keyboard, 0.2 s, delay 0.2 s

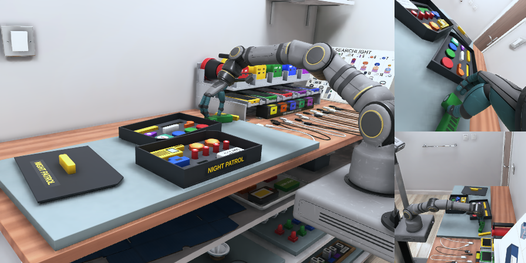R 65 294 1207, 0 100 0, -88 0 -47, 36, tips 13 15 104, 18 63 105, 3 64 106. Base. Camera 360, 1 29 96, 100 -4 0

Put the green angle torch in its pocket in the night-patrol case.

> f5 x10 thumb 0 2 0 index 0 -2 0 middle 0 -2 0
